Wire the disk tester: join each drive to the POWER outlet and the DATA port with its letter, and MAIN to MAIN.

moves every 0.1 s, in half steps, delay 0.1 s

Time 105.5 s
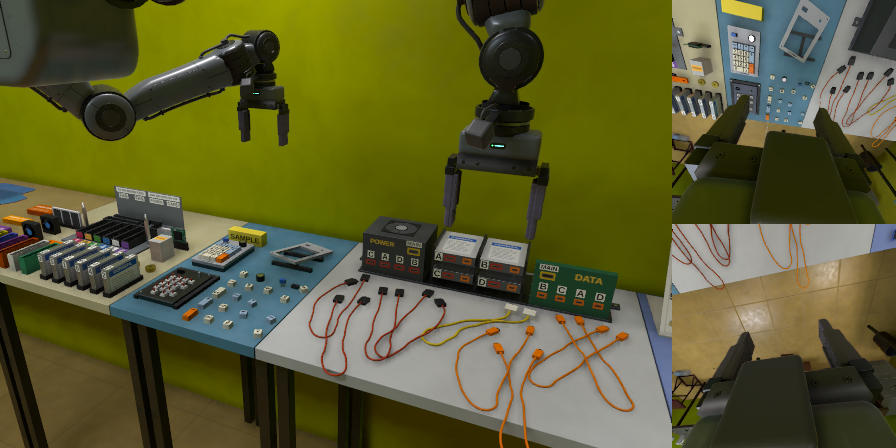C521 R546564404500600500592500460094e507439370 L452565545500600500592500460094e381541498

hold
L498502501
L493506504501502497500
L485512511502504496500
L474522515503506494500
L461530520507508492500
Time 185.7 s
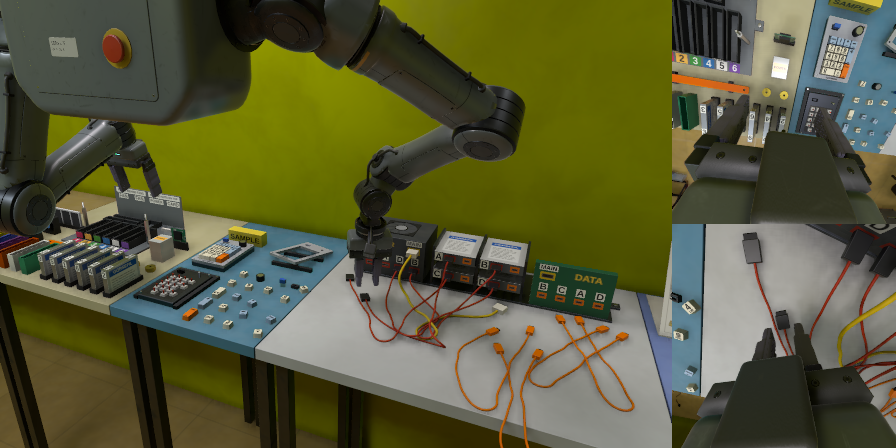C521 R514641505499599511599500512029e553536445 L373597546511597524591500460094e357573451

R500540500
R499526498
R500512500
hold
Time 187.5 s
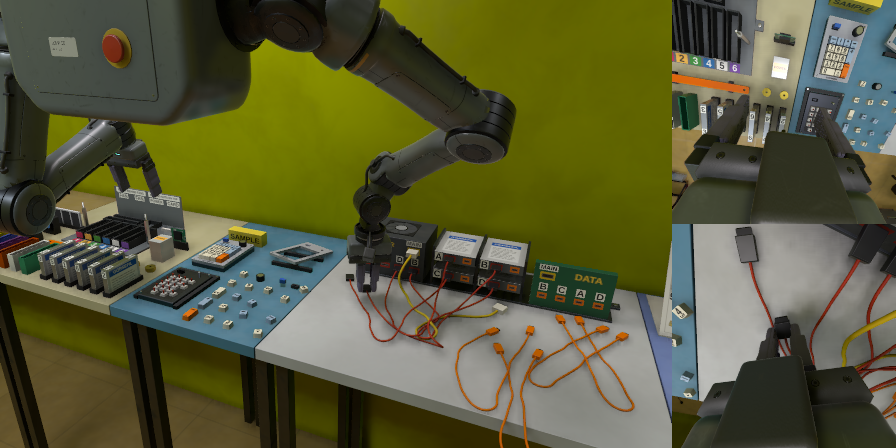C521 R514640507499600509600500508020e552536446 L373597546511597524591500460094e357573451

R512482525500522500500
R514494533500528500500
R517498538500532500500
R519498542500534500500e487502530
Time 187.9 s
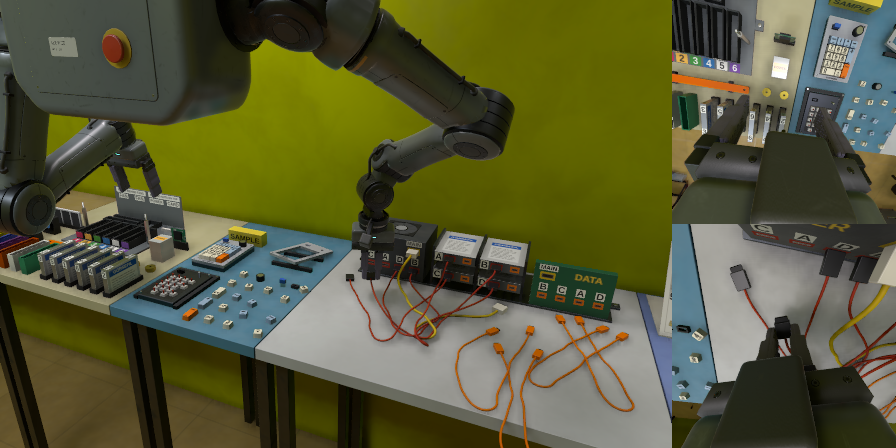C521 R517638513501600509600500491020e551536448 L373597546511597524591500460094e357573451

R518500540500536500500
R516500537500532500500
R513502532499526498500
R513508527499518498500
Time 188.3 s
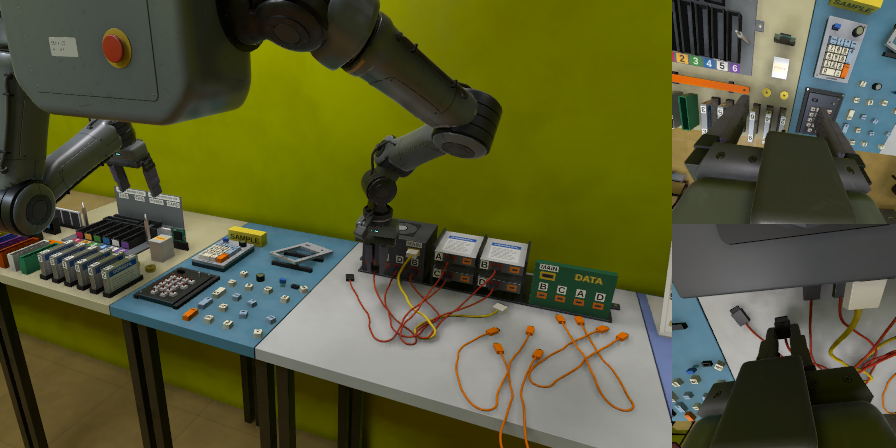C521 R521638521503600508594500466020e548537454 L373597546510597524591500460094e357573451

R512514525500510500500
R511514524
R510510522
R505506513
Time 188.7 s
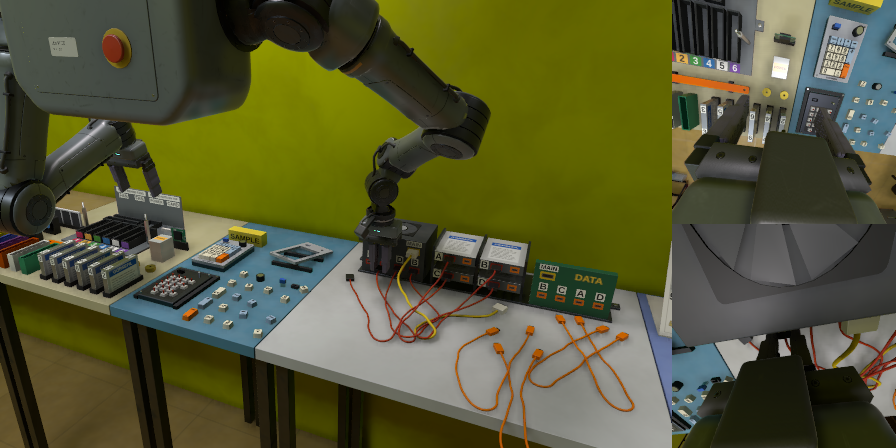C521 R524640527504600508592500460020e545539459 L373597546510597524591500460094e357573451

hold
R500500500
hold
hold
R503498505
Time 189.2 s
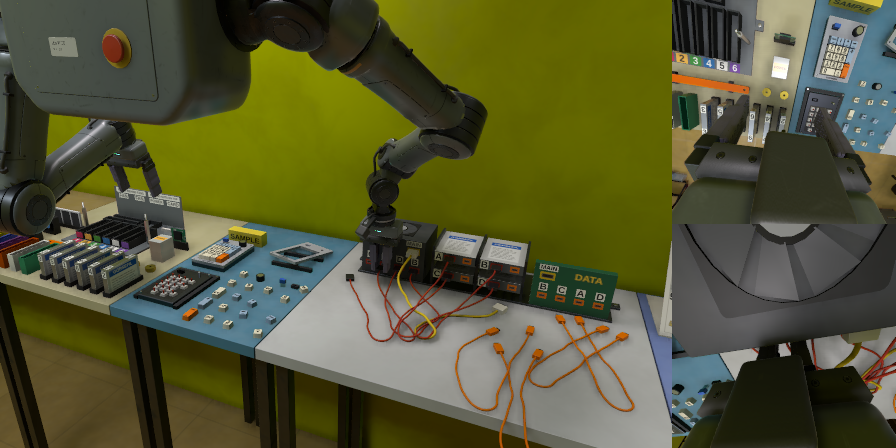C521 R524641528504600508592500460020e544539460 L373597546511597524591500460094e357573451

R506498510
R508498518502500499500
R508498523
R512494530504502500500
